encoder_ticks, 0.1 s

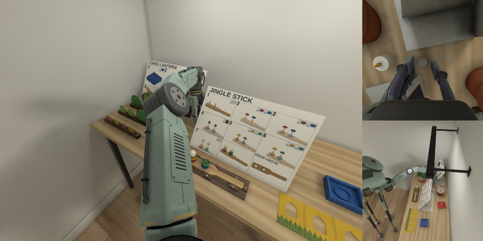R joints -11 113 135 46 -147 -83 117, 879 -90 54, -13 -12 -98, -70 71 0, 39. Torso joints 605. Base. Camera 242 1 546, 78 0 -62, 0 -100 0
1922,3332,3581,2569,371,1098,3376,39,605,0,0,2048

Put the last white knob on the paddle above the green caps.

1905,3302,3535,2579,424,1110,3360,36,604,0,0,2048
